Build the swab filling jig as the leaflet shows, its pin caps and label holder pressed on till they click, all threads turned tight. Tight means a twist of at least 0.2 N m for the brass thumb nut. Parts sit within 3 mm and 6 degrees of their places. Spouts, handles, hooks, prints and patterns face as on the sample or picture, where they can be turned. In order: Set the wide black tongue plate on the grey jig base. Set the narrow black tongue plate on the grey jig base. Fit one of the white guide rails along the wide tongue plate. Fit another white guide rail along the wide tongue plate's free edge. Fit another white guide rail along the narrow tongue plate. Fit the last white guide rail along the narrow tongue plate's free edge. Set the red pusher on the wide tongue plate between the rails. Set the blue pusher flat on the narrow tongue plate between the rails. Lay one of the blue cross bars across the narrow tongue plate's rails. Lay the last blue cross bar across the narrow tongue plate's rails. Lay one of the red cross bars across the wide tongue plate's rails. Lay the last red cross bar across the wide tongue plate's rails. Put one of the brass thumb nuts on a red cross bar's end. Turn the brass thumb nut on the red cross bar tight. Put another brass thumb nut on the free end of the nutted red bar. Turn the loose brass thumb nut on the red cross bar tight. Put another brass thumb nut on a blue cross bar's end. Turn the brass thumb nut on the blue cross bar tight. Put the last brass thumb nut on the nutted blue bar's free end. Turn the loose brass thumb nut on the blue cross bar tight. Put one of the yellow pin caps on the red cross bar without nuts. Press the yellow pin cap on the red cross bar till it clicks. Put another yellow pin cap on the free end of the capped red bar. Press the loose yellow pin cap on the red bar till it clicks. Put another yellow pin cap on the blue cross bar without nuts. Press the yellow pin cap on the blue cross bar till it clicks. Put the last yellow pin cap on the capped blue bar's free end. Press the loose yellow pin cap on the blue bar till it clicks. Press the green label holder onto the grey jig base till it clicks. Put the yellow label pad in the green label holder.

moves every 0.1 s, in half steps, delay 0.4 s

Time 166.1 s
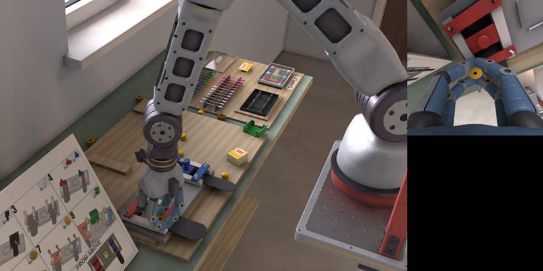C534 R484711469500600500584500554000t519495647i518506646m482505646r482494645e518559470

hold
R500500500500472500500
R500498500500426500500
R500496500500390500500
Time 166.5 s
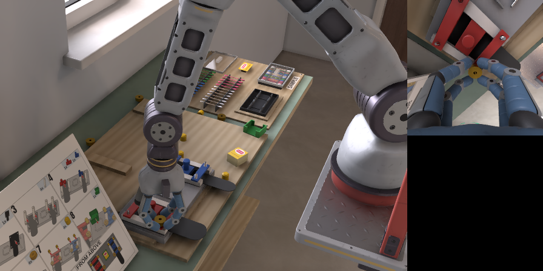C534 R484711469500600500597500525009t519487646i518512646m482512646r482488646e518559470

R500494500500376500500
R500494500502374501500
R500496500502374501500
R500500500500374500500
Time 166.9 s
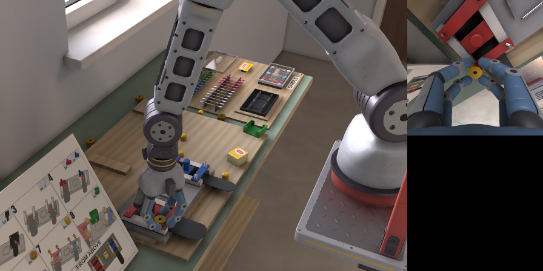C534 R484710469500600500583500555011t519487646i518514646m482513647r482486646e518559470

R499502502500374500500
R499500502500374500500
R500500500500374500500
R500500500500374500500
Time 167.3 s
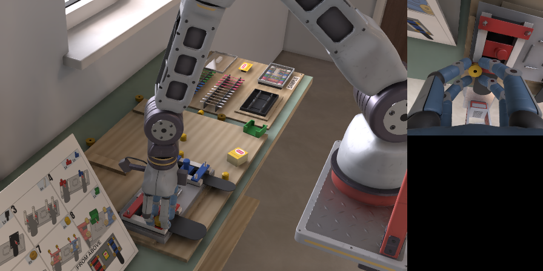C534 R484709469500600500509500600011t519487646i518514646m482513647r482486646e519558470

R500500500500374500500
R500500500500374500500
R500500500500374500500
R500500500500374500500
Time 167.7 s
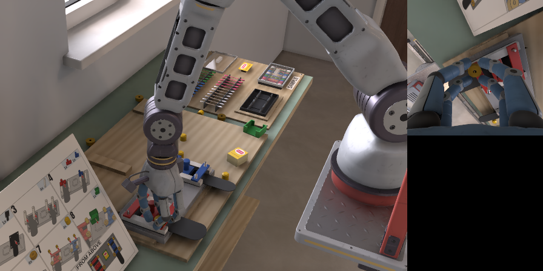C534 R484710469500600500428500569011t519487646i518514646m482513647r482486646e519558470

R500500500502374501500
R500500500502374501500
R501500498500374500500
R500500500501374498500
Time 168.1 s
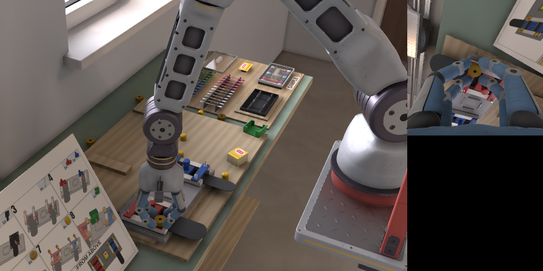C534 R484710469500600500401500487011t519487646i518514646m482513647r482486646e519558470

R500500500501374498500
R500500500500374500500
R500500500500374500500
R500502500500374500500t500503500i500497500m500497500r500503500
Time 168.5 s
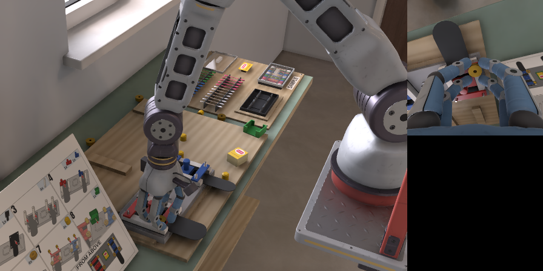C534 R484710469500600500448500415011t519487646i518514646m482513647r482486646e519558470

R500504500500374500500t500505500i500496500m500495500r500504500
R500506500500374500500i500495500m500495500r500504500
R500506500500374500500t500505500i500495500m500495500r500505500
R500504500500400500500t500504500i500495500m500495500r500505500
